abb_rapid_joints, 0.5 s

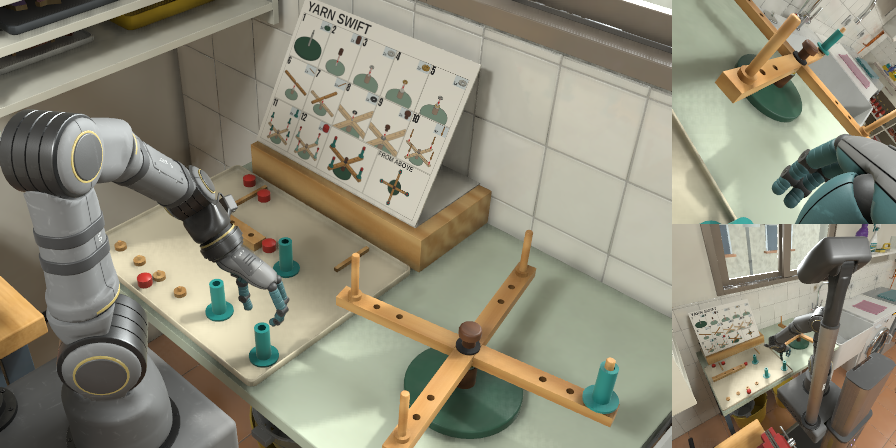R joints 37 -6 63 141 -38 57 127, 326 19 108, 1 0 -100, 25 -97 0, 38, tips 12 14 105, 18 64 105, 3 65 106. Torso joints 579. Base. Camera -265 -717 991, 57 56 -61, 70 -72 0
MoveAbsJ [36.8,-6.1,63.2,140.6,-38.0,56.7,127.1], vmax, fine, tool0;
g_MoveTo 38.0;
Set_thumb [12.1,13.9,104.7];
Set_index [17.8,64.5,105.3];
Set_middle [2.9,64.6,105.5];
Set_torso [579.1];
Set_base [0.0,0.0,0.0];

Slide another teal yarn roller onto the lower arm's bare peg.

MoveAbsJ [33.0,13.5,61.9,141.8,-57.4,60.7,147.6], vmax, fine, tool0;
g_MoveTo 27.1;
Set_thumb [13.1,19.9,104.7];
Set_index [17.8,59.2,105.4];
Set_middle [3.9,58.6,105.5];
Set_base [0.0,-0.1,0.0];
